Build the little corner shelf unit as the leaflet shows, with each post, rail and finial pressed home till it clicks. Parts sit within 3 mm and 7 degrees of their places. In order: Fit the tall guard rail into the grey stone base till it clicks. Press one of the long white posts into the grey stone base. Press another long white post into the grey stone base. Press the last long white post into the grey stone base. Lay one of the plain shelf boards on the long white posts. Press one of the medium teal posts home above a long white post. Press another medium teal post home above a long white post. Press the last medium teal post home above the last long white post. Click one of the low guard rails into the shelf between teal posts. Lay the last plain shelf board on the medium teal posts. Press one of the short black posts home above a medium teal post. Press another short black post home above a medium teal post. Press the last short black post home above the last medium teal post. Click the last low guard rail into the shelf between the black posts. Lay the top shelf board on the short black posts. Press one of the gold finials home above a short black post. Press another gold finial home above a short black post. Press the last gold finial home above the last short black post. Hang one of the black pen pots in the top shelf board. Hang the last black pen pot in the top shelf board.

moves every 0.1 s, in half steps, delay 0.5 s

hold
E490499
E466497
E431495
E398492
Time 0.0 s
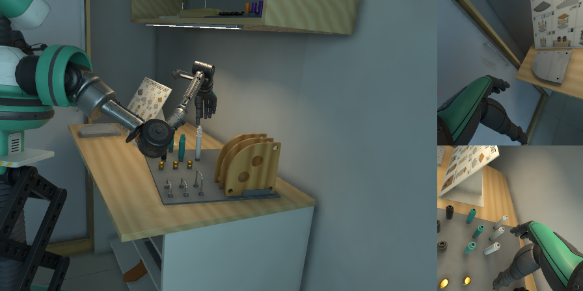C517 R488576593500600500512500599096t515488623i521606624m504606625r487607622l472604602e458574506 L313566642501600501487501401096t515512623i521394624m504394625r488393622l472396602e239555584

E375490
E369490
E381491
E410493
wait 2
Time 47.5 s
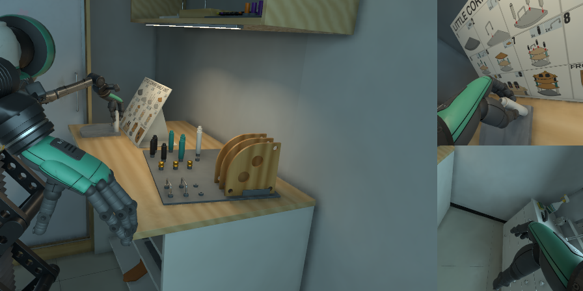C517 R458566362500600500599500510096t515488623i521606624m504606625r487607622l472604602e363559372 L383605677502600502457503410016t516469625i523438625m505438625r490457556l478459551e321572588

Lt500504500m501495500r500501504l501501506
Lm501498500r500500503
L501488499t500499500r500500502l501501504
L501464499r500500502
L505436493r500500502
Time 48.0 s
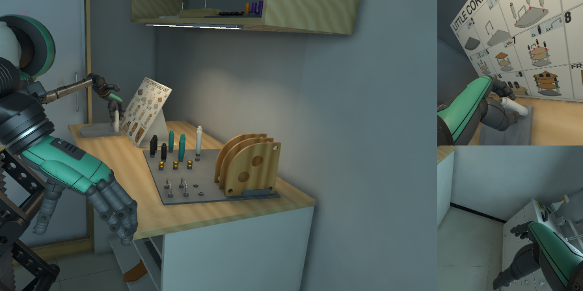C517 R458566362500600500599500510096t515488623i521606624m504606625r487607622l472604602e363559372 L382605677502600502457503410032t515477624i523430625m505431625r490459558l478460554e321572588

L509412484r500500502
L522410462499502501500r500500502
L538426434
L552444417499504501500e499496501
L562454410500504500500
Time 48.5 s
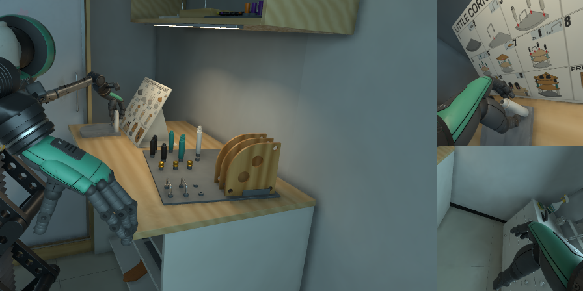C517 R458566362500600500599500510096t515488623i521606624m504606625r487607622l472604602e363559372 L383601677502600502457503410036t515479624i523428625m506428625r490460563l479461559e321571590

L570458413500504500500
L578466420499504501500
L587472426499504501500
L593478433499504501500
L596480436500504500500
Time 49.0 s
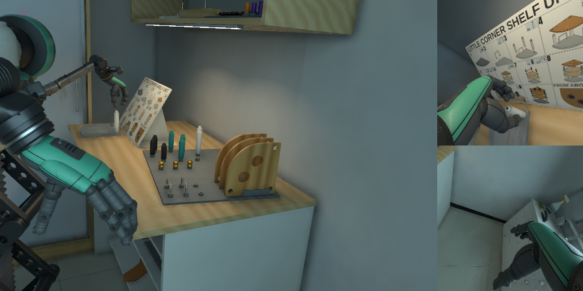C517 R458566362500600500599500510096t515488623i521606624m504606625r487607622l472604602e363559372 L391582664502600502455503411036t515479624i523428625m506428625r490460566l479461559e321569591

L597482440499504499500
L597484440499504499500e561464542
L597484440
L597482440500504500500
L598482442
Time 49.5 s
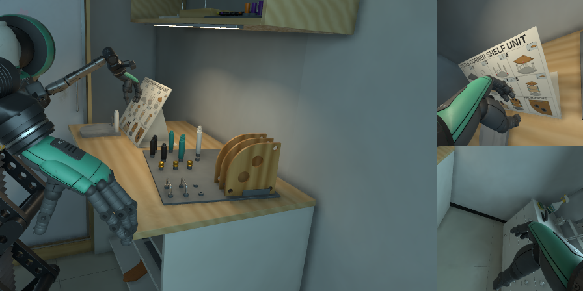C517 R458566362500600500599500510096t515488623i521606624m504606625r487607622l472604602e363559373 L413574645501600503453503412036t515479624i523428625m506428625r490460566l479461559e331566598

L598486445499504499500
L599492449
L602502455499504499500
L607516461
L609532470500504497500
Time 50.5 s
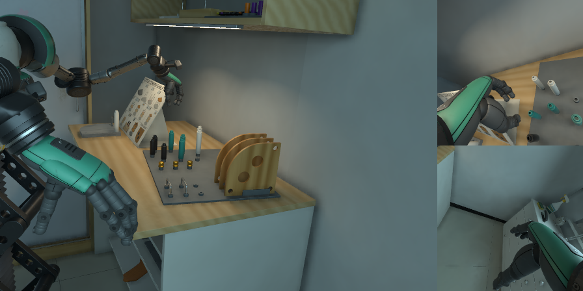C517 R458566362500600499599500510096t515488623i521606624m504606625r487607622l472604602e363559372 L464570618501600503448503415036t515479624i523428625m506428625r490460566l479461559e373554603

L519538497
hold
hold
hold
hold
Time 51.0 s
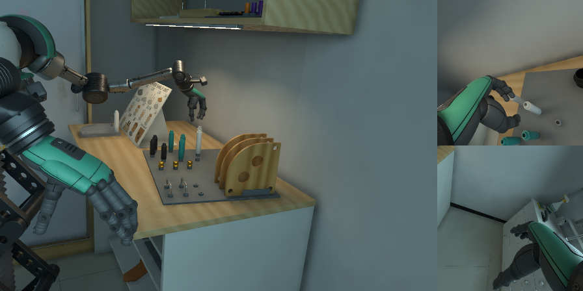C517 R458566362500600499599500510096t515488623i521606624m504606625r487607622l472604602e363559372 L486583615501600503446503416036t515479624i523428625m506428625r490460566l479461559e388556593

L504522502t500498500i500501500m500501500
L504542502t500493499i500504499m500503499r500500499l500500499
L503560500t500498500i500501500m500501500r500500501l500500501
L501562501t500495499i500503499m500502499r500500499l500500499
L500558500t500502501i500499501m500500501r500500501l500500501
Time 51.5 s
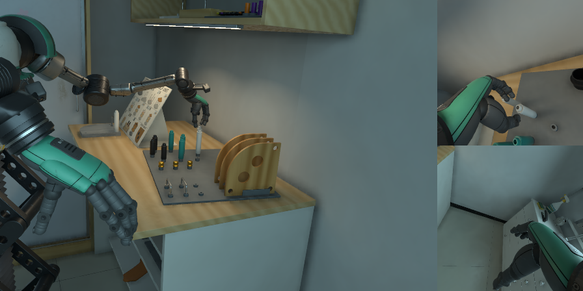C517 R458566362500600500599500510096t515488623i521606624m504606625r487607622l472604602e363559372 L487587615502600503445504416036t515479624i523428625m506428625r490460566l479461559e388557592

L500544500i500499500
L500526500
Lt500501500
hold
Lt500496500i500502501m500503500
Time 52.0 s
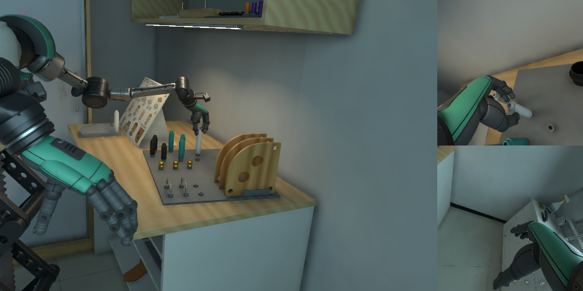C517 R458566362500600500599500510096t515488623i521606624m504606625r487607622l472604602e363559372 L488599615502600503445503416028t515474624i523431625m506430624r490460565l479461559e387560590

Lt500494500i500504501m500506500
Li500505500
Lt500495500i500507500m500506500
Lt500495500i500507500m500506500
Lt500495500i500506500m500506500
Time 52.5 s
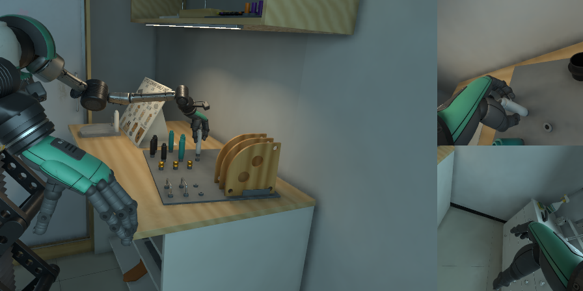C517 R458566362500600500599500510096t515488623i521606624m504606625r487607622l472604602e363559372 L488604615502600503445504416031t515476625i524430625m506430626r490460566l479461560e387561589

Lt500500499i500507499m500500499
Lt500496499i500503499m500502499
Lt500490497i499503499m500504498r500500499l500500498
Lt501486496i499504498m500506498r500500497l501500497
Lt501489497m500505498
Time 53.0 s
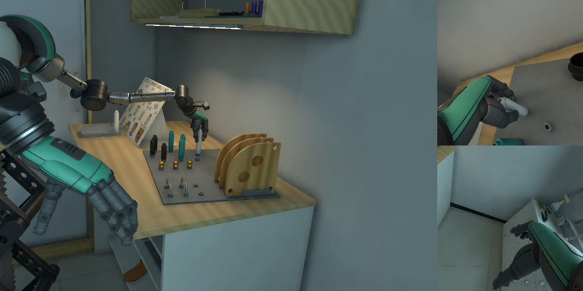C517 R458566362500600500599500510096t515488623i521606624m504606625r487607622l472604602e363559372 L488604615502600503445504416017t515470625i524439626m506438626r490460566l479461560e387561589

Lr500500497l501499497
Lr500500497
Lr500500497l500500498
Lr500500497l500500498
hold
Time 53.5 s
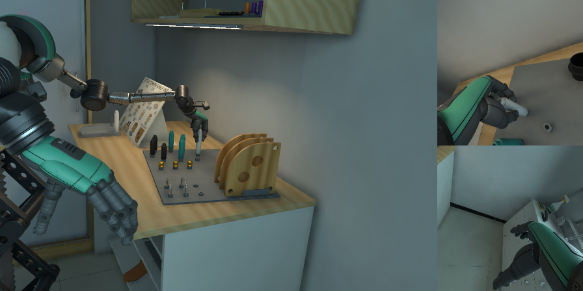C517 R458566362500600500599500510096t515488623i521606624m504606625r487607622l472604602e363559372 L488604615502600503445504416015t515469624i524440626m506438626r490460564l479461557e387561589

L500490500m500506498r500499497l500499498
L497474500
L491456502
L478450506r499499499l500499499
L463440509501498501500e471486531
L447430512
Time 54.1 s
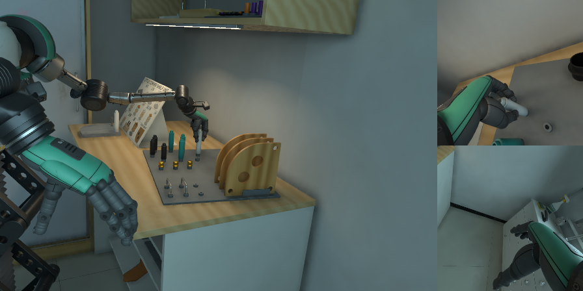C517 R458566362500600500599500510096t515488623i521606624m504606625r487607622l472604602e363559372 L488603615502600503445504416015t515469624i524440625m506438626r491460559l479460554e387561589

L437416516500498500500t502489497m499507497r500499499l500500499
L430412517499496501500t502487497i499506499
L427412520r500499499
L425416521500496503500t501487496i499506498r500499499
L422422529500496503500
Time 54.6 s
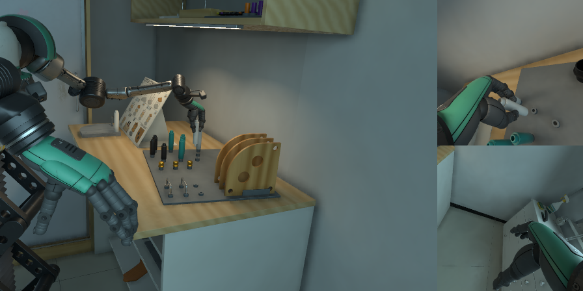C517 R458566362500600500599500510096t515488623i521606624m504606625r487607622l472604602e363559372 L481590617502600504446505416015t515469624i524440625m507438626r490459557l478459552e382558595

L419428535499496501500
L412438543499494501500
L409450549499494501500
L409460554500494503500
L410472558500494503500
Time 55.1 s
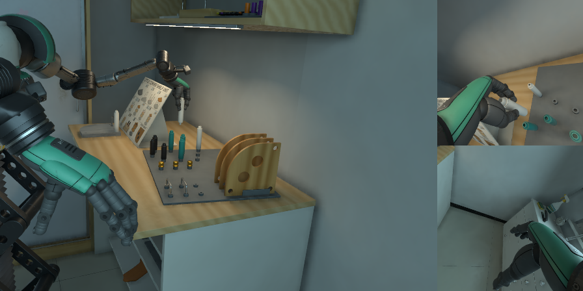C517 R458566362500600500599500510096t515488623i521606624m504606625r487607622l472604602e363559373 L463569622502600504449505414014t516468625i524440626m506439625r490457556l478459551e369553605

L411480563
L410488567500494500500
L408492571500494500500t500488497m500507497l500499500
L407496572501492501500
L408496571501492501500
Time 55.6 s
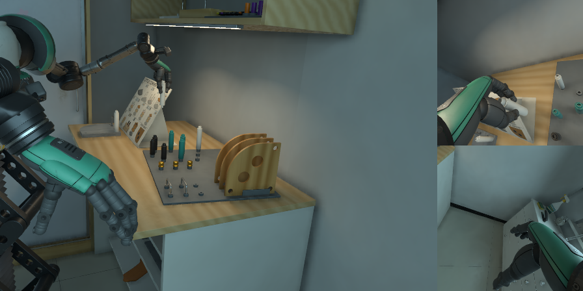C517 R457566362500600500599500510096t515488623i521606624m504606625r487607622l472604602e363559373 L441557635502600504453504412014t516468624i524440625m506439625r490457556l478459551e352548611

L408496571501492501500
L408496571500492503500
L407496572500492503500
L409500573501494501500e474506491
L411508574500494500500e474506491
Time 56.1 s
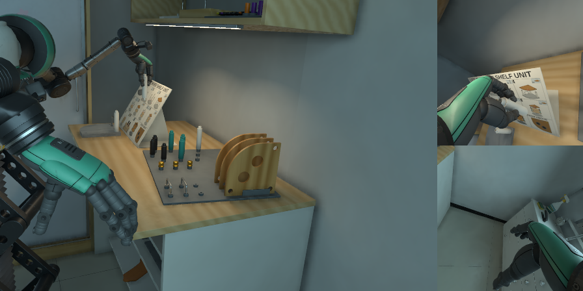C517 R458566362500600500599500510096t515488623i521606624m504606625r487607622l472604602e363559373 L417555652502600504458504409014t516469625i524440625m506439625r490457556l478458551e341557607

L415518576500492500500e478506493
L420530576501492501500e482508492
L429544577501494501500e485508492
L436556576503494500500e488506492
L445568573503494500500
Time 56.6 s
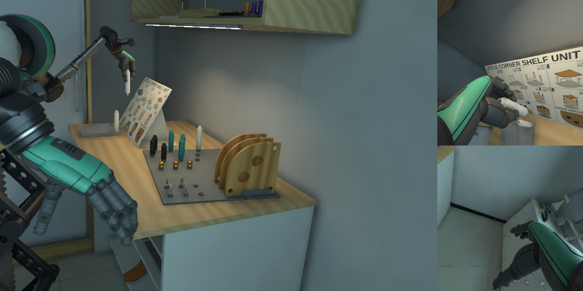C517 R458566362500600500599500510096t515488623i521606624m504606625r487607622l472604602e363559373 L394555670501600503464503407014t516469625i524440625m506439625r490457556l478458551e335560604

L451576571503494500500t499487496
L456584568500494500500
L461586567
L465586563503496500500
L467584559503496500500
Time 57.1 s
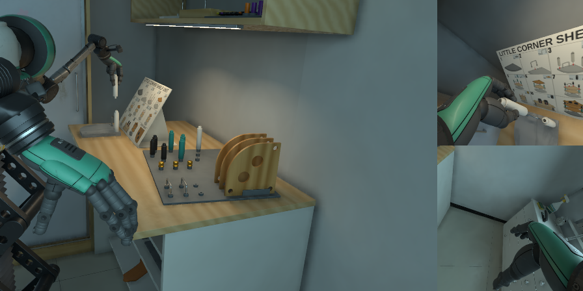C517 R458566362500600500599500510096t515488623i521606624m504606625r487607622l472604602e363559372 L377567689501600503469503405014t516469625i524440625m506439625r490457556l478458551e331561602

L475572544503496500500
L487556525
L497538508
L501520501
hold
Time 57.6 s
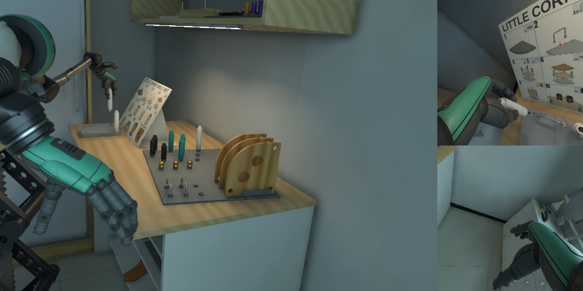C517 R458566362500600500599500510096t515488623i521606624m504606625r487607622l472604602e363559372 L366588705501600503472503404014t515469625i524440625m506439625r490457556l478458551e333560604

L500500500
hold
L500500500
L503512500
L506522500497498500500
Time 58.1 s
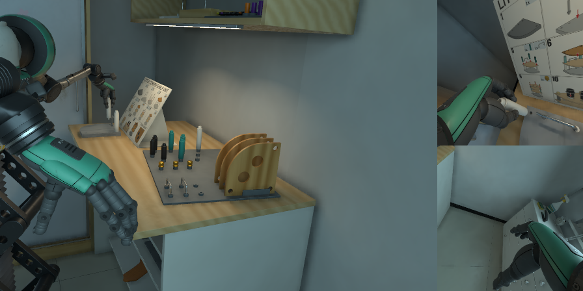C517 R458566362500600500599500510096t515488623i521606624m504606625r487607622l472604602e363559372 L365597708500600504472503404014t515469625i524440625m506439625r490457556l478458551e334560604

L507528502
L505522503497500500500
L503518500
L500512500
L499510499
L500510500
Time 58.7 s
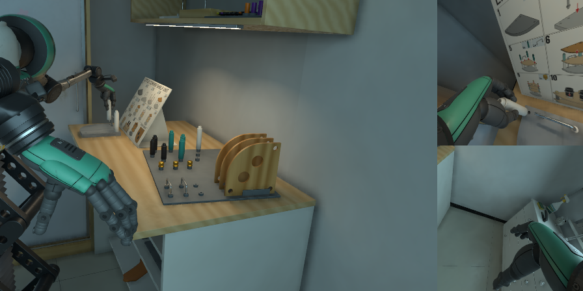C517 R458566362500600500599500510096t515488623i521606624m504606625r487607622l472604602e363559372 L366601708500600502473502404014t515469625i524440625m506439625r490457556l478458551e336560604

hold
L500502500
hold
hold
hold
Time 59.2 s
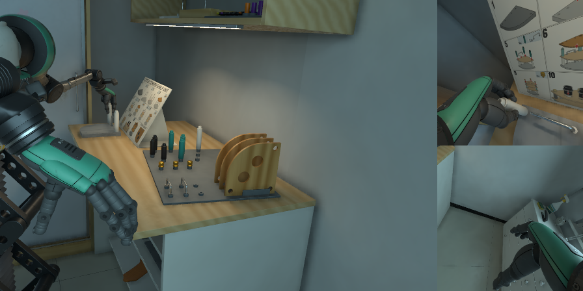C517 R458566362500600500599500510096t515488623i521606624m504606625r487607622l472604602e363559372 L366604708501600502473502404014t515469625i524440625m506439625r490457556l478458551e336561604

L500506500t502478493i498510497m500512495r500500501l501501501
L500512500t504467486i497516494m499517491
L500516500t504464483i497517493m499519490
L500516500t504464483i496517493r500500499l500500499
L499522499i496517493m501520490
L497526500499500501500
hold
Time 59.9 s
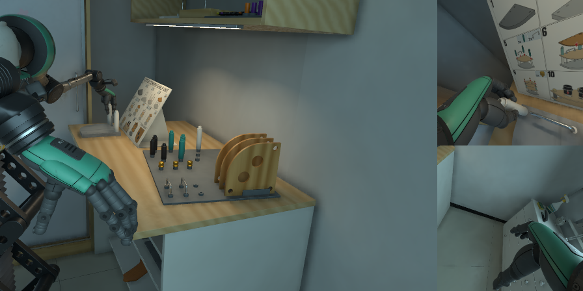C517 R458566362500600500599500510096t515488623i521606624m504606625r487607622l472604602e363559372 L366606708501600502473502404013t515468625i524441625m506439625r490457556l478458551e336561604

hold
hold
L499516501
L499506501
L499500501
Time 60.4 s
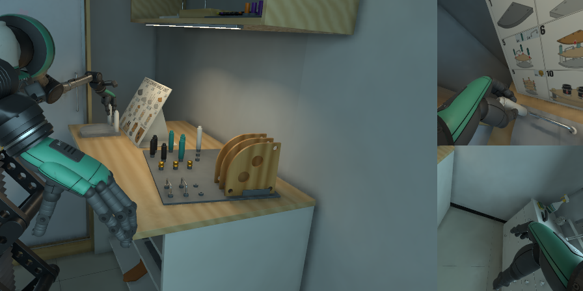C517 R457567361500600500599500510096t515488623i521606624m504606625r487607622l472604602e363559372 L366606708501600503472503404011t516467624i524441625m503440625r490457556l478459551e337561604

L499494501t502465484
L499492501
hold
hold
L499496501t500481493i498509497m501511495
L499498501t500501500i500501500m500501500
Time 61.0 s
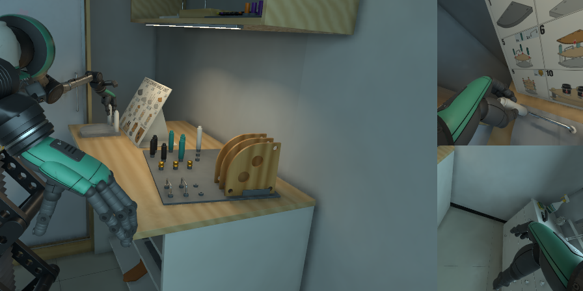C517 R458566362500600500599500510096t515488623i521606624m504606625r487607622l472604602e363559372 L366606708500600501472502404011t516467624i524441625m503440625r490457556l478459551e336561604

Li500499500m500499500
Lt500501500i500498500m500498500
Lt500501500i500498500m500498500
L500500500t500502500i500498500m500498500
L500500500t499508499i500492499m501492500r500500503l500501503
Lt499511499i500489499m502490500r500501504
Lt499507500i500491500m502493500r500502507l501502506
Li500496500m502497500
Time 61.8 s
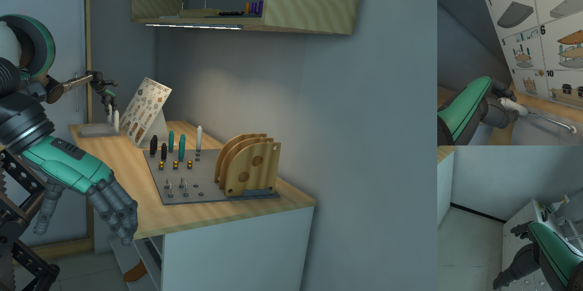C517 R458566362500600500599500510096t515488623i521606624m504606625r487607622l472604602e363559372 L366606708500600501473502404017t516470625i524438626m503438625r490457556l478459551e336561604

Lt500499500r500500504l500500503
Lr500500502l500500502
L500496500r500500502
L500476500
L500450497r500500502l501500501
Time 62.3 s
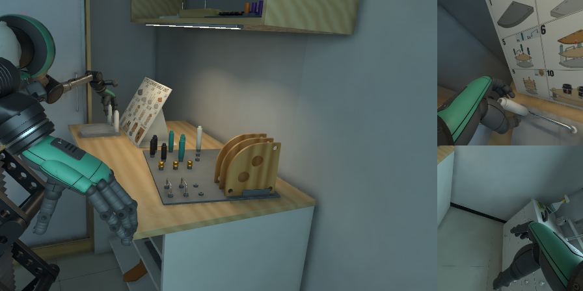C517 R458566362500600500599500510096t515488623i521606624m504606625r487607622l472604602e363559372 L366606708500600502473502404037t515480624i524428625m505428625r490459562l479461557e336561604

L504424486500502500500
L510412469500504500500
L519422437500508500500e471518480
L528444411499510501500
L532460394497512500500
L537466392497514500500
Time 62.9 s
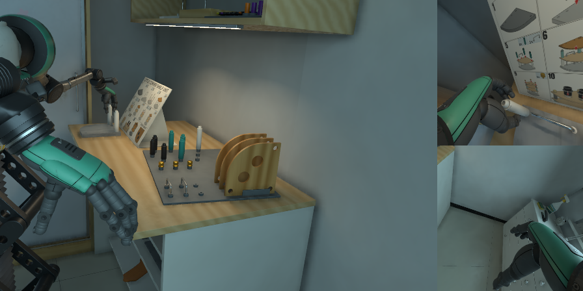C517 R458566362500600500599500510096t515488623i521606624m504606625r487607622l472604602e363559372 L366599708500600502473502404036t515479624i524428625m506428625r490459566l479461559e335560604

L544466394497516500500
L553468400497516500500
L564468406497516500500
L573470414497516500500
L584472420497518500500
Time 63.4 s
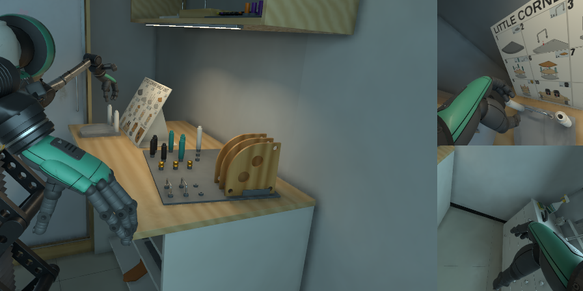C517 R457566362500600500599500510096t515488623i521606624m504606625r487607622l472604602e363559373 L372583689501600503466503406036t515479624i524428625m506428625r490459566l479461559e329568595

L591474427497518500500
L594474435497518500500e523488523
L594472438500518500500
L594472438500518500500
L594472438499516499500
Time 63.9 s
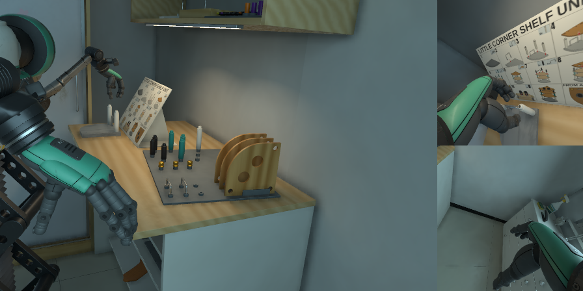C517 R457566362500600500599500510096t515488623i521606624m504606625r487607622l472604602e363559373 L387575666501600503454503411036t515479624i524428625m506428625r490459566l479461559e329572591

L594474438499516499500
L596474439499516499500
L596474439499516499500
L595478442499516499500
L598486448501518499500
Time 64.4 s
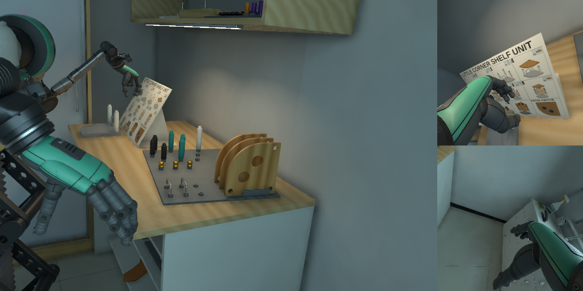C517 R458566362500600500599500510096t515488623i521606624m504606625r487607622l472604602e363559372 L411568650501600502441502419036t515479624i524428625m506428625r490459566l479461559e337568598

L603496454500518497500
L607510467499516499500
L609524478499514499500
L607540491500514497500
L605550500499514496500
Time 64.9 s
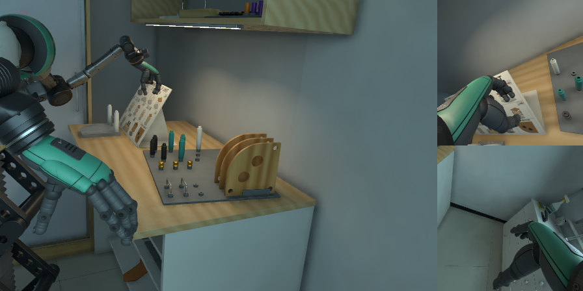C517 R458566362500600499599500510096t515488623i521606624m504606625r487607622l472604602e363559372 L435562635501600502430502428036t515479624i524428625m506428625r490459566l479461559e350559605

L600560510500512497500
L597564516500510497500
L593566517502510496500
L583562515502510496500
L556554509
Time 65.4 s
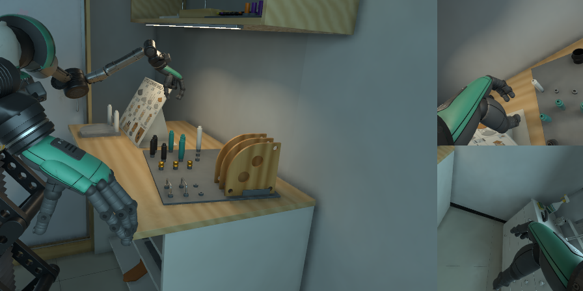C517 R458566362500600499599500510096t515488623i521606624m504606625r487607622l472604602e363559372 L462567628501600502421502439036t515479624i524428625m506428625r490459566l479461559e367555605

L529544506
L510528502
hold
L500502500
hold
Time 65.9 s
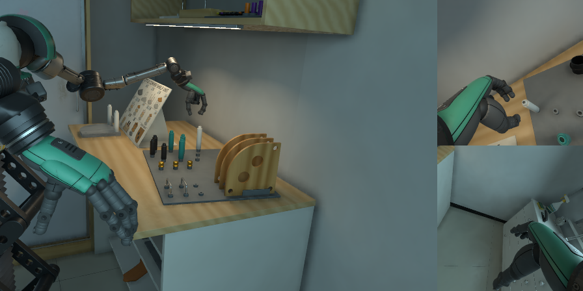C517 R458566362500600499599500510096t515488623i521606624m504606625r487607622l472604602e363559372 L485582631502600501416502447036t515479624i524428625m506428625r490459566l479461559e384554597

hold
L501522499500502500500t500499500m500501500
L500544497t500495499i499502500m500503499r500500499l500500499
L500562497t500498500i500501500m500502500r500501500l500500501
L500564500t500498500m500501500l500500501
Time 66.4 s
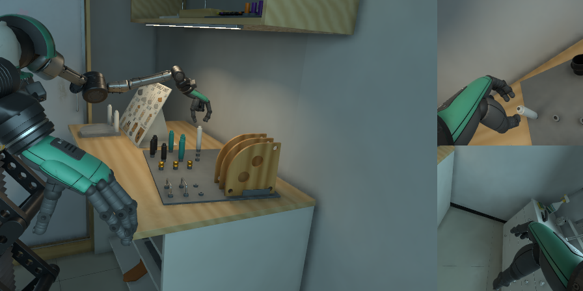C517 R458566362500600500599500510096t515488623i521606624m504606625r487607622l472604602e363559372 L487587631503600502415504447036t515479624i524428625m506428625r490459566l479461559e384555596

L500558500t500495500i500502500m500503500r500500498l500500499
L499548501t499500500i500500501m500501500r499500500l500501500
L500526500t499502500i500501500m500499500l500501500
L499510499r500500501l500500501
hold
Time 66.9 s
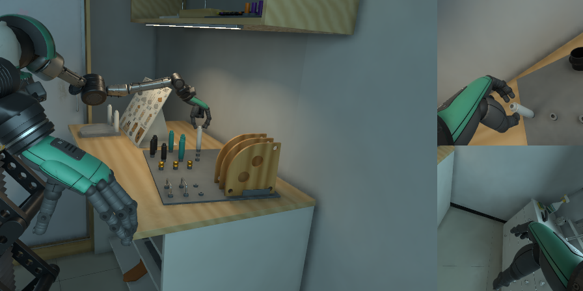C517 R458566362500600500599500510096t515488623i521606624m504606625r487607622l472604602e363559372 L488597631503600502415503448032t515476624i524429625m506430625r490460566l479461560e384558594

Lt500498500i500502500m500503500
Lt500496500i500504500m500505500
Lm500505500
Lt500497500i500504500m500505500
Lt500497500i500504500m500505500
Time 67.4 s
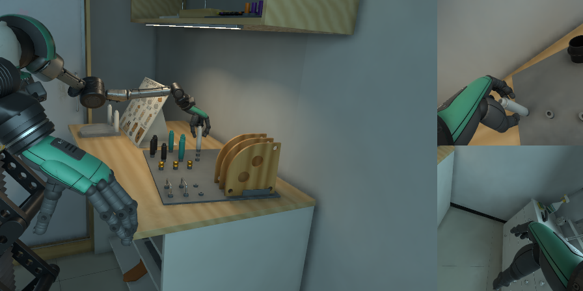C517 R458566362500600500599500510096t515488623i521606624m504606625r487607622l472604602e363559372 L487604630503600502415503448032t515476624i524430625m506430625r490460566l479461560e383560593

Lt500497500i500504500m500505500
Lt500497500i500504500m500505500
Lt500501500i500504500m501500500
Li500504500
Lt500499500i499500500m500502499
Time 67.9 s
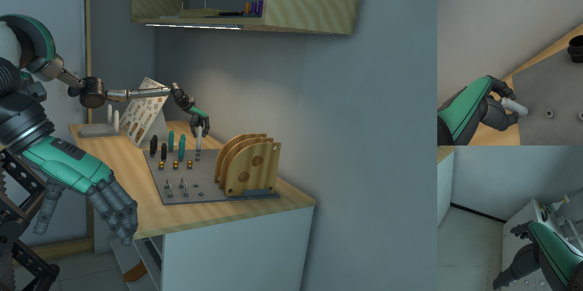C517 R458566362500600500599500510096t515488623i521606624m504606625r487607622l472604602e363559372 L487604631503600502415503448021t515472624i524436625m506437625r490460566l479461560e383560593

Lt501493499i499501500m499504499r500500499l500500499
Lt501489498i499502499m499506498r500500497l501500497
Lt501491498
Lt500491498i500504498r500500497l501499497
Lr500500497l501500497
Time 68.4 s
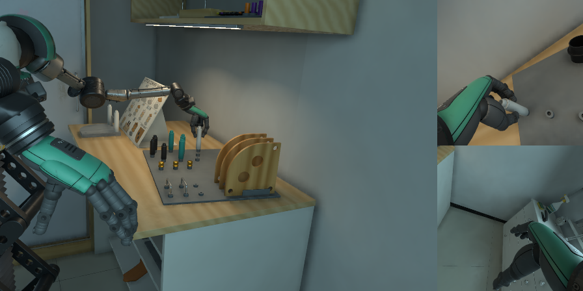C517 R458566362500600500599500510096t515488623i521606624m504606625r487607622l472604602e363559372 L487604631503600502415504448018t515473624i524440625m507439625r490460566l479461560e383560593

Lr500500497l500500498
Lm500506498r500500497l500500498
Lr500500497l500500498
L500490500t500490497l500499498
L500474500r500499498l500499498
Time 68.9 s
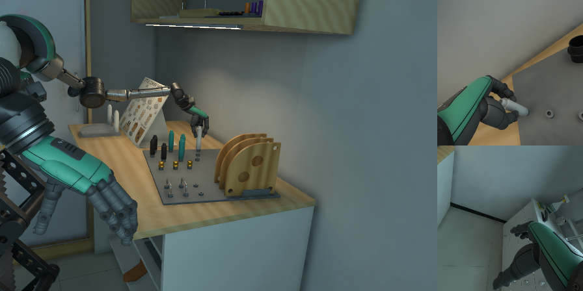C517 R458566362500600500599500510096t515488623i521606624m504606625r487607622l472604602e363559372 L487604631503600502415503448015t515470624i524440625m506440625r490460562l479460556e383560593

L493458498499498499500i499504499
L482450495500496500500l500499499
L465442491500492500500r499499499l500499499
L451428487500488500500t500489497i499505499m500507497
L441418485499484501500r499499499l500499499
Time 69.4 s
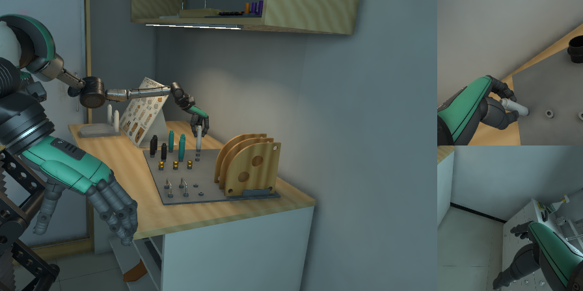C517 R458566362500600500599500510096t515488623i521606624m504606625r487607622l472604602e363559372 L487602630503600502415504448015t515470624i524440625m506440626r491460558l479460553e383559594

L437412484499482501500r500499499
L432412483499482501500r500498499
L426416486500480503500
L416428489500478503500e453484528
L407444495499474501500
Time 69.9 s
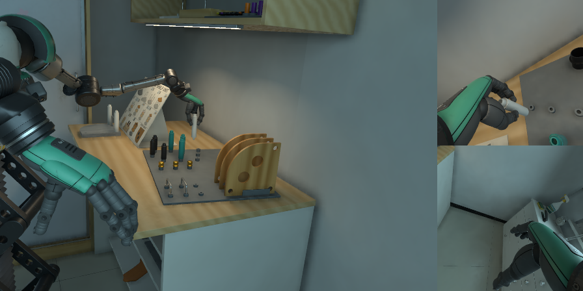C517 R458566362500600500599500510096t515488623i521606624m504606625r487607622l472604602e363559372 L478586628504600502420504440015t515470624i524440625m507440626r490459557l478458551e375559599

L397466501499470501500
L393486507497468503500
L393508512498468504500
L396526515500470503500
L397538519500470503500
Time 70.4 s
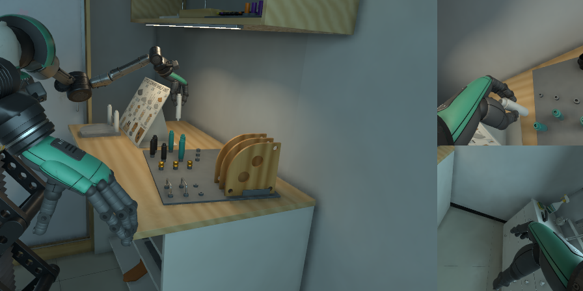C517 R458566362500600500599500510096t515488623i521606624m504606625r487607622l472604602e363559372 L459567626504600503433505426015t515470624i524440625m507440626r490457556l478458551e363557605

L398544521500470503500
L400546522499468501500
L400548522499468501500
L400548522500470503500
L400548522500470503500e429524448
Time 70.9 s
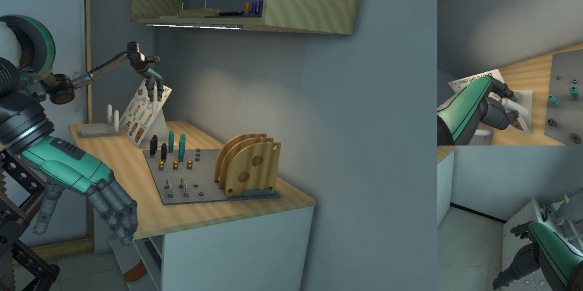C517 R458566362500600500599500510096t515488623i521606624m504606625r487607622l472604602e363559372 L432569629503600503455504411015t515470624i524440625m507440626r490457556l478458551e345563603

L400546522500468503500e431520446
L398546524500468500500e435516442
L398546524500468500500e440516441
L399542528499470501500e448510445
L400534535500470503500e457506452
